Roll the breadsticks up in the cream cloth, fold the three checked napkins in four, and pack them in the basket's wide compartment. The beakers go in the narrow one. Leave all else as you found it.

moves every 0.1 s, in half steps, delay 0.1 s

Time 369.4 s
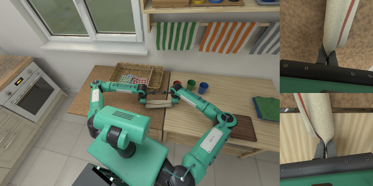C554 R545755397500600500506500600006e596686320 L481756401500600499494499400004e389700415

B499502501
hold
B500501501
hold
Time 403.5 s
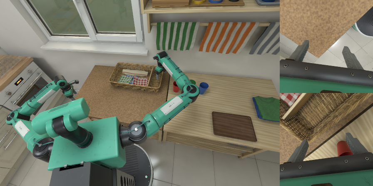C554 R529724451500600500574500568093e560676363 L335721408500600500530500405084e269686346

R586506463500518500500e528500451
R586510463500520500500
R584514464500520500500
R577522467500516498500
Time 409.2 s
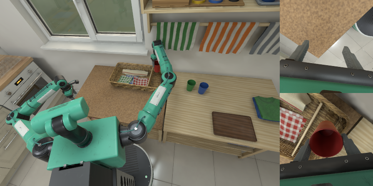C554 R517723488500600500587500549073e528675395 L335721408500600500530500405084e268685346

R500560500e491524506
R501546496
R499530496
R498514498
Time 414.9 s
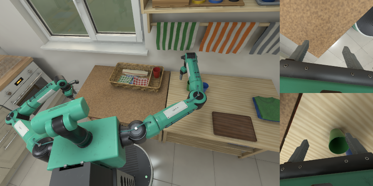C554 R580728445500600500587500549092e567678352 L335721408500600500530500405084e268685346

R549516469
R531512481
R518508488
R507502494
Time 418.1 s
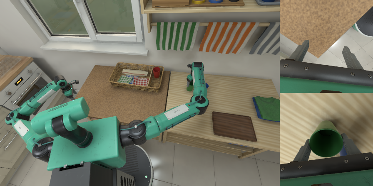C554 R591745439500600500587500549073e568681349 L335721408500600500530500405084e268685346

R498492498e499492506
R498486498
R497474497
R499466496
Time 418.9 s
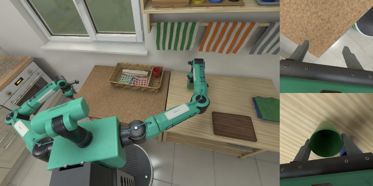C554 R590733440500600500587500549073e568678349 L335721408500600500530500405084e268685346

R470424511
R454430514
R435444522
R420460527
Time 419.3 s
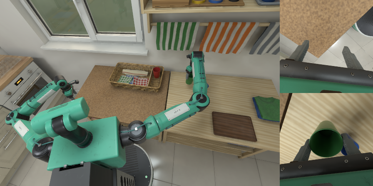C554 R582717443500600500587500549073e567675352 L335721408500600500530500405084e268685346

R415478531e483488534
R413490531e482488532
R412494529
R412498529
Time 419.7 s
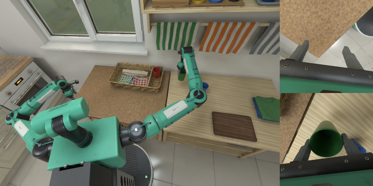C554 R564713450500600500587500549073e563673358 L335721408500600500530500405084e268685346

R412498529
R411498531
R411496531
R410496529e467492546
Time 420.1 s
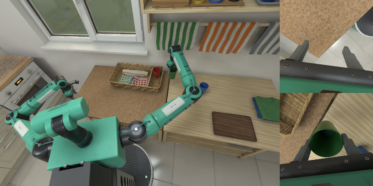C554 R544714457500600500587500549073e558674367 L335721408500600500530500405084e268685346

R410496529
R413498531
R412504529
R414514529
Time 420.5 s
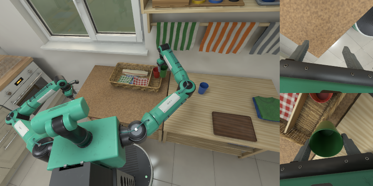C554 R525714464500600500587500549073e550673377 L335721408500600500530500405084e268685346

R433536522
R454560514e478516521
R479572507
R494570499
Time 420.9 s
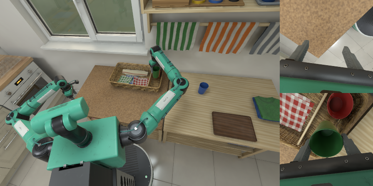C554 R511724469500600500587500549073e545676382 L335721408500600500530500405084e268685346

R500562498
R500554498
R500542498
R500532498
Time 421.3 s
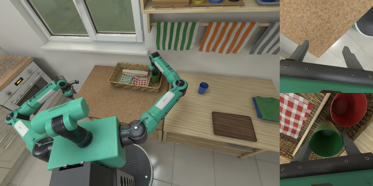C554 R511738469500600500587500549073e545681382 L335721408500600500530500405084e268685346

R500520498
R500510498
hold
R499500496
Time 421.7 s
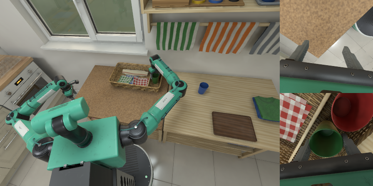C554 R511743469500600500587500549073e545683382 L335721408500600500530500405084e268685346

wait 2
R500498498
hold
R500498498500500500509
hold
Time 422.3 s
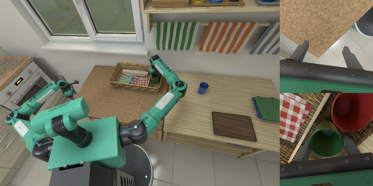C554 R511743469500600500587500549073e545683382 L335721408500600500530500405084e268685346

hold
R500496498
hold
hold
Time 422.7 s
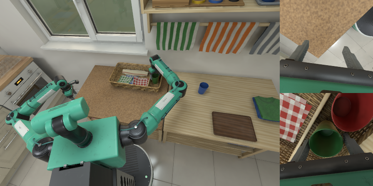C554 R511742469500600500587500549082e545683382 L335721408500600500530500405084e268685346

R500494498
R500474498500500500503
R500454498500500500504e498480500
R500444498e498474502
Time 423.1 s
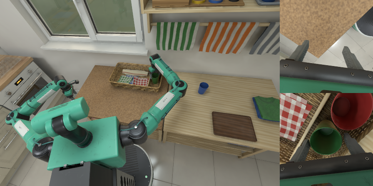C554 R511738469500600500587500549086e545680382 L335721408500600500530500405084e268685346

R500446498
R500466498
hold
hold
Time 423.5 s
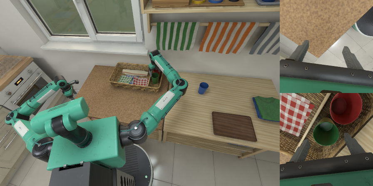C554 R511730469500600500587500549086e545678382 L335721408500600500530500405084e268685346

hold
R505494495
R512488491
R528484488
R543484483
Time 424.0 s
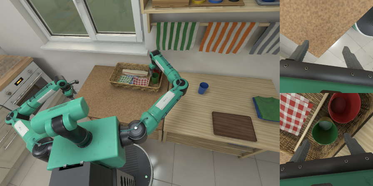C554 R514729468500600500587500549086e547677380 L335721408500600500530500405084e268685346

R560484475
R573484468500500500503
R584486464
R590490462
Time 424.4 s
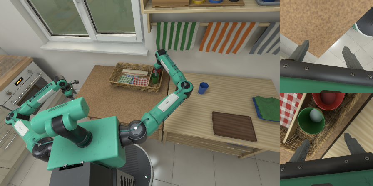C554 R528726463500600500587500549089e555677371 L335721408500600500530500405084e268685346

R594492461e531494454
R592494462
R590494462
R592496460
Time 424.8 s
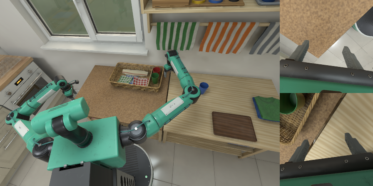C554 R549725455500600500587500549089e562677361 L335721408500600500530500405084e268685346

R592498460
R592498460500500498503
R590500460
R590502460
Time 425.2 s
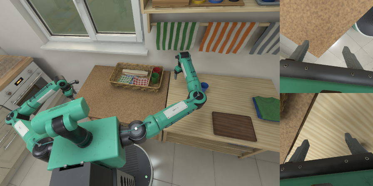C554 R570725446500600500587500549092e566678352 L335721408500600500530500405084e268685346

R590502462
R592504462
R592506460
R590508460e502498489
